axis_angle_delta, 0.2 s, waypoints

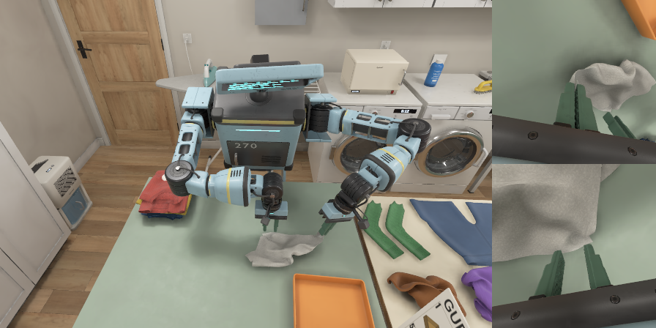R 419 58 41, 0 1 -100, -1 -100 -1, 28. L 458 242 84, 8 -34 -94, 41 -85 34, 2. Base. Camera 1082 24 869, -78 -6 -62, -7 100 -1

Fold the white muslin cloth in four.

right position: 0.1 0.1 -0.8; rotation: 0.10 0.04 0.99 0.3
left position: 0.0 0.0 0.0; gripper: 0.4
base: 0.0 0.0 0.0
